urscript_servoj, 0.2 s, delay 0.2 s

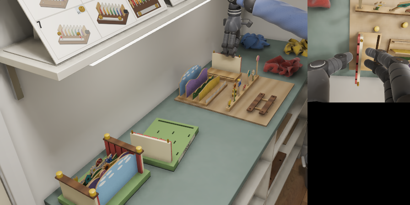R joints 20 36 65 62 -18 -103 -96, 428 -1072 951, 0 0 -100, 72 69 0, 28, tips 0 -26 177, 15 24 178, -15 24 179. Torso joints 943. Base. Camera 1037 320 1595, -12 -84 -52, -98 19 -7
servoj([0.3433, 0.6331, 1.1396, 1.0848, -0.3172, -1.7972, -1.6836])
rq_move(209)
set_thumb([0.000, -0.026, 0.177])
set_index([0.015, 0.024, 0.178])
set_middle([-0.015, 0.024, 0.179])
set_torso([0.943])
set_base([0.000, 0.000, 0.0000])

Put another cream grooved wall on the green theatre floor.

servoj([0.3411, 0.6308, 1.1367, 1.0778, -0.3164, -1.7869, -1.6808])
set_thumb([0.000, -0.026, 0.176])
set_index([0.015, 0.025, 0.178])
set_base([0.000, 0.000, 0.0004])
